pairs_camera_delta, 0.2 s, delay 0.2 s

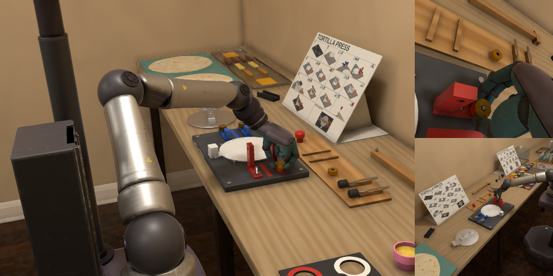R 200 70 1445, 6 92 39, 99 -1 -12, 18, tips 12 30 123, 24 62 124, 6 65 125, -10 40 60, -21 40 55. Base. Camera 682, -7 -92 -39

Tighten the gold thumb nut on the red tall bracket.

position x=+1 y=-1 z=-1 rotation rx=+1.1 ry=+25.8 rz=+10.4 grip=-16 thumb thumb_x=+8 thumb_y=+20 thumb_z=-7 index index_x=-2 index_y=-8 index_z=-2 middle middle_x=+0 middle_y=-12 middle_z=-5 ring ring_x=+0 ring_y=+1 ring_z=-3 little little_x=+0 little_y=+1 little_z=-3 | base forward=+0 left=+0 turn_left=+0.0
